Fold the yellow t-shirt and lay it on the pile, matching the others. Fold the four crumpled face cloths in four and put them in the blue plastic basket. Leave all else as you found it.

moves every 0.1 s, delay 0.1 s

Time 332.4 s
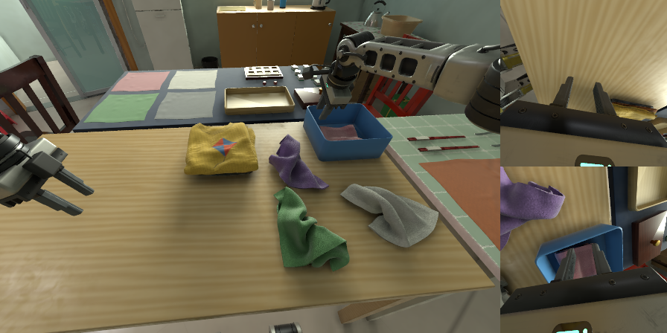C545 R558585393498594535494465593031e581527305 L413587310534594502493500600039e369532241 E494546

hold
hold
hold
R501500500500503501500
R503500500500507503503
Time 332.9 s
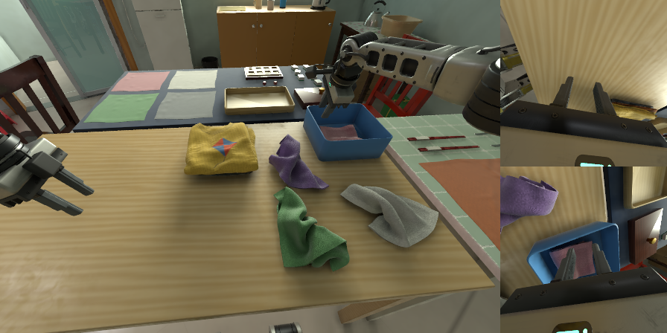C545 R560585395498593537494463593031e581527305 L413588310534594502493500600039e369532241 E494546

R504500500500510504500
R505501499499512505500
R506501499499514506500
R507501499499515506500
R507501499499516507500
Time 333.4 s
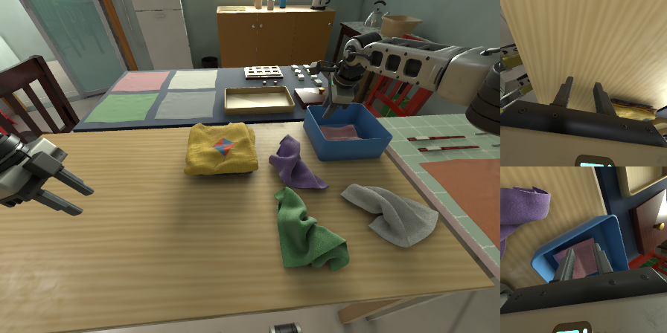C545 R562585394497593537515464592034e583527305 L413588310534594502493500600039e369532241 E494546

R507501499499517507504
R507502499499517507500
R507502498499517506500
R508502499499517506500
R508501499499517507500
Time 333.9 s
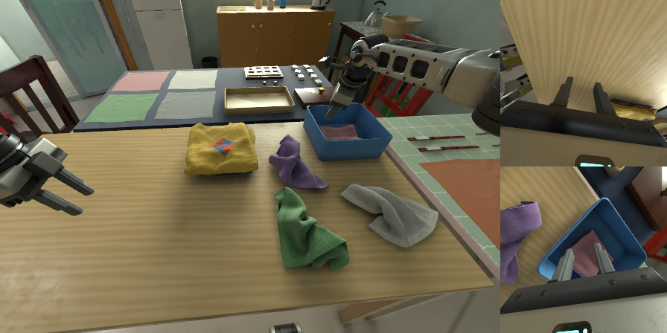C545 R566586394497593536548469582038e585528304 L413588310534594502493500600039e369532241 E494546

R508502498499517507500
R508502498499517506504
R508503499499517506500
R508503499499517506500
R509503498499516506500
